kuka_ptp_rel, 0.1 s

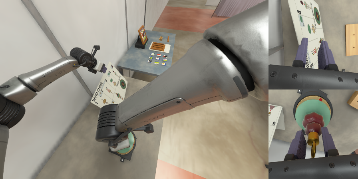R joints 143 -2 -123 124 -47 42 169, 305 39 352, 0 1 -100, -98 -18 0, 35. L joints 97 30 -97 71 -88 56 9, 725 160 353, 46 -30 -84, -54 -84 0, 25. Torso joints 407. Base. Camera 234 -7 749, 60 -6 -79, -9 -100 0

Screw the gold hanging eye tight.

R: PTP_REL {A1 -1.07, A2 0.70, A3 0.89, A4 0.03, A5 -1.62, A6 1.08, A7 -4.21}
